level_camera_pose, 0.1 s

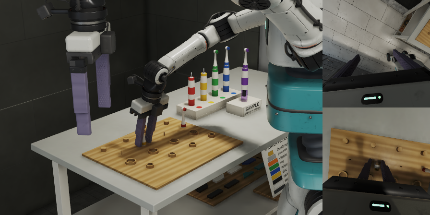R -77 744 1634, -19 97 18, 69 0 72, 35. L -135 377 954, 0 100 0, 17 0 99, 128. Base. Camera 769, -1 36 93, 100 2 0
R481686658481597518569500572035 L466594488500600500517500599128 B500500500

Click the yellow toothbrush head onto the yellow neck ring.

R481686658481597518569500572000
